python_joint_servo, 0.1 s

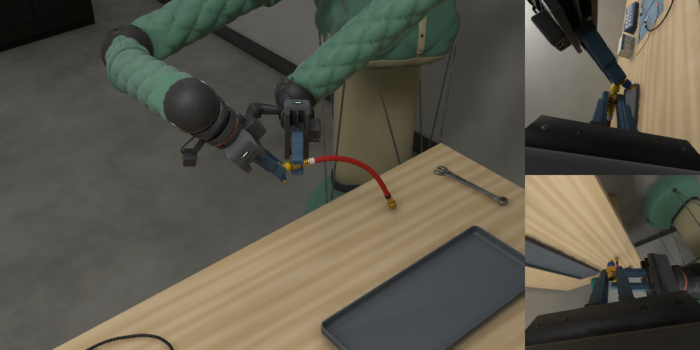R joints 72 57 -60 88 -61 94 107, 806 -374 993, -17 63 -76, -96 -27 0, 15. L joints 116 -15 -126 95 -149 83 43, 793 -334 988, 99 -7 -10, -11 -3 -99, 15. Torso joints 574. Camera 1721 -398 1663, -80 0 -60, 4 100 -5
right.servo_j([1.264, 1.003, -1.048, 1.530, -1.062, 1.633, 1.866])
right.gripper.move(0.015)
left.servo_j([2.028, -0.259, -2.205, 1.654, -2.602, 1.452, 0.749])
left.gripper.move(0.015)
torso.move(0.574)

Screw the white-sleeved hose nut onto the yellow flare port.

right.servo_j([1.264, 1.002, -1.049, 1.528, -1.061, 1.638, 1.866])
right.gripper.move(0.000)
left.servo_j([2.027, -0.260, -2.205, 1.653, -2.604, 1.454, 0.751])
left.gripper.move(0.000)
